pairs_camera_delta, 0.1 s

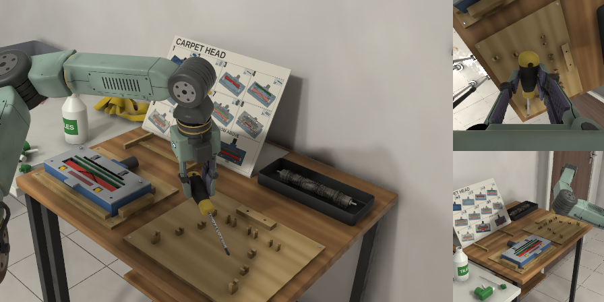R -58 71 1040, 0 78 63, 92 -25 31, 32. Base. Camera 706, 4 -87 -48

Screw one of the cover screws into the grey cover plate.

position x=-11 y=-22 z=-11 rotation rx=+8.6 ry=+11.3 rz=+9.3 grip=-32
